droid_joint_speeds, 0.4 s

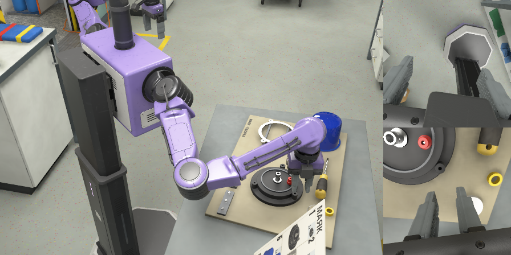R joints 123 125 73 108 27 132 -113, 263 -616 955, 1 -1 -100, 76 -65 1, 28. L joints 133 81 79 135 -12 -136 108, 323 275 1115, 0 0 -100, 0 -100 0, 94. Torso joints 752. Base. Camera -491 -1148 1864, 45 65 -61, 81 -59 -3

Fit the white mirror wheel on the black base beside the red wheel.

[-0.06, -0.03, 0.13, -0.36, -0.04, -0.02, 0.00, 0.71, 0.00, 0.00, 0.00, 0.00, 0.00, 0.00, 0.00, 0.00, 0.000, 0.000, 0.000, 0.000]
